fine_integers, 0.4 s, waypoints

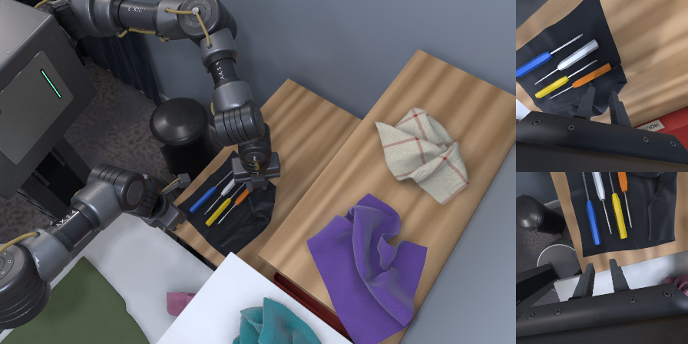R 476 -16 872, 5 25 -97, 97 -24 -1, 28. L 620 146 865, 0 0 -100, 82 57 0, 27. Base. Camera 858 -269 1842, -23 41 -88, 90 44 -3
47596,-1587,87183,-23335,-18153,-2947,2770,61971,14610,86521,-14525,-27856,39,2684,0,0,0

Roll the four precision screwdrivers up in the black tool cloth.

47594,-1586,87188,-23333,-18153,-2948,2770,62244,14669,86656,-13632,-28297,38,2684,-7,0,10
